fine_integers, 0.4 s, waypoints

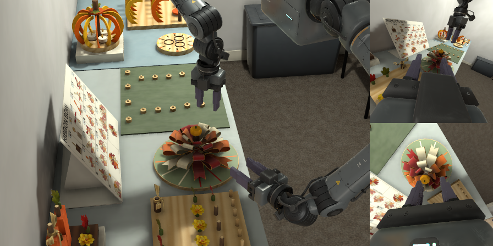R 293 -30 222, 0 0 -100, -71 70 0, 44. L 317 284 221, 33 -95 -1, -95 -33 -1, 49. Base. Camera 838 1339 1255, -26 -76 -60, -94 34 -2
29309,-2963,22233,12108,-28952,-24,4438,31679,28353,22123,14522,-10435,14521,4904,0,0,0

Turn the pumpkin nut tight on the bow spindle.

done
